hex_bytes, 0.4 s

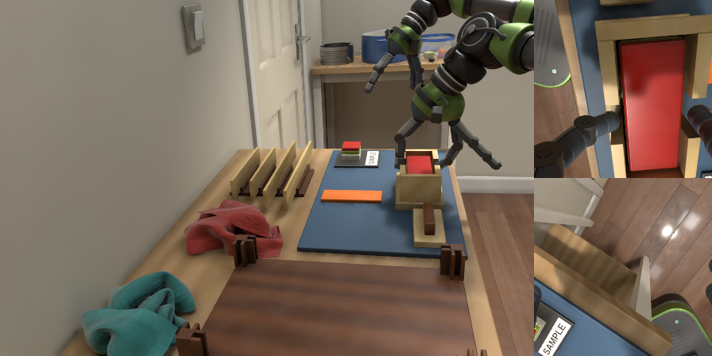R 300 290 1271, -20 97 13, 91 13 40, 126, tips 0 -75 146, 12 74 147, -12 74 147. L 280 352 871, -4 100 -1, -91 -3 40, 101, tips 0 61 146, 12 -106 126, -12 -9 146. Base. Camera 427, -3 37 93, 100 9 0

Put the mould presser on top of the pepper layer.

80080080080080080000080080080080080080080080080080A80871F8008008002F78008008008008008008007F0807800800800
